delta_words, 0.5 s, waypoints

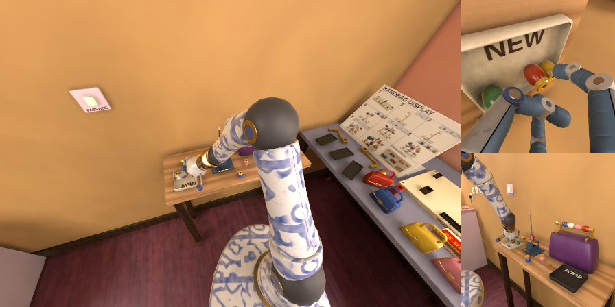R -210 638 431, -66 73 17, -71 -68 18, 42, tips 0 28 103, 25 14 147, -26 15 147. Camera 675, 0 76 66, 100 0 0

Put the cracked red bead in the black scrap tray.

R right 8 up 29 near 3 cw 1 open 1t500500499i501500500m500501500
